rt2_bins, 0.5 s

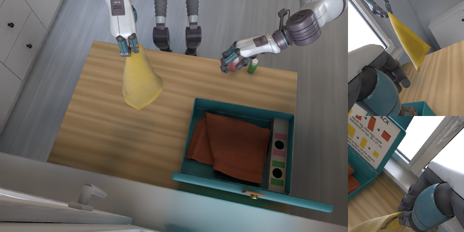R 719 -115 1198, 1 0 -100, 100 5 1, 0, tips 19 47 154, 30 65 155, 7 66 154. L 683 213 1026, 10 -36 -93, -21 90 -38, 39, tips 21 -28 153, 30 -88 154, 6 -88 154. Camera 1217 38 1873, -37 -4 -93, 0 100 -4

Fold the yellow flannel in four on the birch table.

0 116 132 127 128 128 106 255 128 128 128 128 128 128 128 128 128 128 128 128 128 128 128 172 128 128 128 128 128 128 128 128 128
